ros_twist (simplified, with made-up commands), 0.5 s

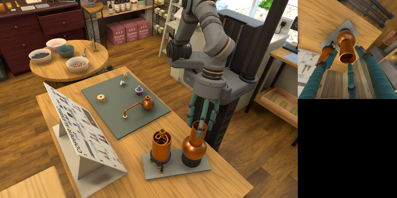R 391 277 1061, 23 19 -95, -92 36 -15, 69. Base. Camera 827 571 1641, -43 -61 -67, -83 56 1

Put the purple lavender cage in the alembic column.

twist: {linear: {x: -0.029, y: -0.069, z: 0.082}, angular: {x: 0.01, y: 0.05, z: -0.13}}
gripper: {position: 0.069}
cmd_vel: {linear: {x: 0.000, y: 0.000}, angular: {z: 0.000}}
